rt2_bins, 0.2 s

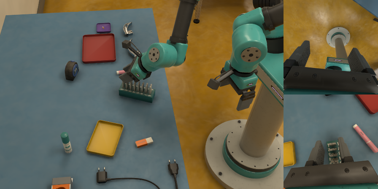R 747 -80 106, 56 -43 -71, -61 -79 0, 36. L 516 268 269, 0 0 -100, 0 -100 0, 94. Camera 1028 817 1030, -24 -63 -74, -94 35 1

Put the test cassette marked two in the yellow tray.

0 128 126 117 128 128 128 156 128 128 128 128 128 128 0
